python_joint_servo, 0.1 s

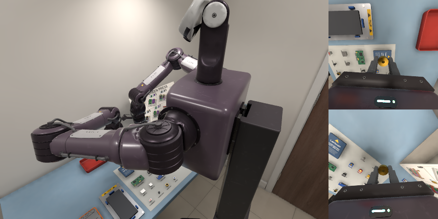R joints 101 26 -128 98 -56 5 -53, 465 -134 90, 0 0 -100, 56 -83 0, 27. L joints 84 24 -105 97 -73 -8 54, 437 70 91, 0 0 -100, 95 -32 0, 29. Torso joints 844. Base. Camera -94 476 774, 46 -72 -51, -85 -53 -1
right.servo_j([1.755, 0.456, -2.232, 1.717, -0.975, 0.082, -0.929])
right.gripper.move(0.027)
left.servo_j([1.467, 0.424, -1.834, 1.694, -1.277, -0.137, 0.936])
left.gripper.move(0.029)
torso.move(0.844)
base.move(0.000, 0.000, 0.000)

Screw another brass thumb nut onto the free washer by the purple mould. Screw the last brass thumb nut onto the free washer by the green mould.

right.servo_j([1.759, 0.506, -2.239, 1.773, -0.977, 0.052, -1.309])
right.gripper.move(0.021)
left.servo_j([1.474, 0.400, -1.848, 1.700, -1.269, -0.134, 1.367])
left.gripper.move(0.020)
torso.move(0.846)
